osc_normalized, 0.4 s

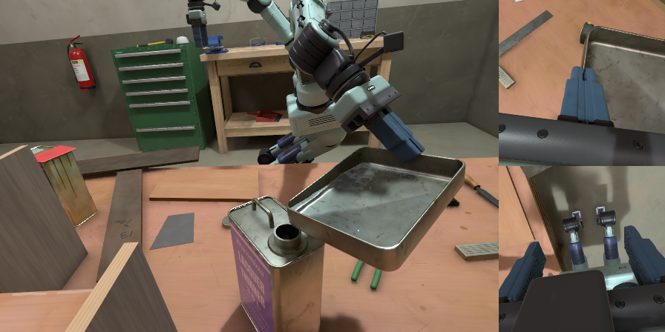R 364 3 486, 0 0 -100, 0 -100 0, 94. L -150 858 340, -59 49 -64, 71 70 -11, 2. Camera 41 1247 520, 12 -89 -45, -99 -9 -8

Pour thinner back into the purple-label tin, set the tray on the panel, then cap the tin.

[0.000, 0.000, 0.000, 0.000, 0.000, 0.000, -1.00, 0.021, -0.003, 0.057, -0.002, 0.103, 0.008, 1.00]
